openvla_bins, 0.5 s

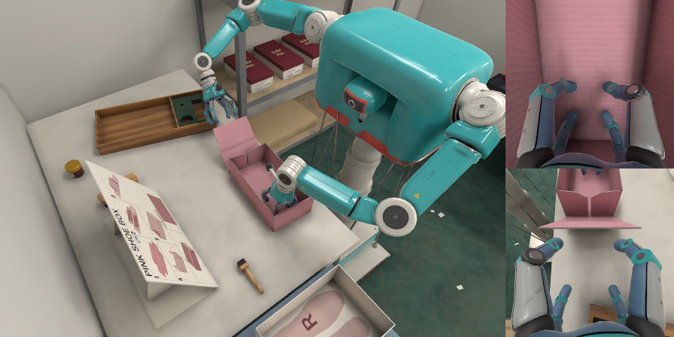R -116 -195 1259, 35 92 18, -88 26 41, 96, tips 0 -56 124, 53 0 124, 0 53 124, -52 0 123. L 84 113 1107, -12 49 86, 23 -83 51, 55, tips 0 34 123, 34 0 123, 0 -35 123, -34 0 123. Base. Camera 927, 0 -66 -75

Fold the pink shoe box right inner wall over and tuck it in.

152 159 104 116 135 123 192 128 127 127 138 128 128 128 138 128 117 128 128 128 128 128 128 128 128 132 128 128 128 128 128 128 128 129 129 128 128 128 128 128 128
